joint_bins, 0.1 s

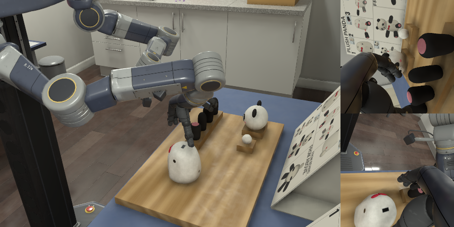R joints 3 79 -59 34 94 -110 -105, 537 -32 179, -1 0 -100, -76 65 0, 96, tips 15 -12 123, 21 106 124, 4 106 125, -13 107 122, -28 104 102. L joints 41 64 -99 109 7 -99 37, 500 222 131, 15 69 -71, -98 21 0, 53, tips 15 -13 124, 24 -81 125, 6 -81 125, -10 -40 66, -22 -39 59. Torso joints 586. Base. Camera 861 -716 654, -40 78 -48, 90 44 -4

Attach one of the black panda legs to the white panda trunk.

127 125 127 126 126 131 125 255 128 128 128 128 128 128 128 128 128 128 128 128 128 128 128 130 126 125 126 126 132 129 140 128 128 128 128 128 128 128 128 128 128 128 128 128 128 128 128 128 128 128
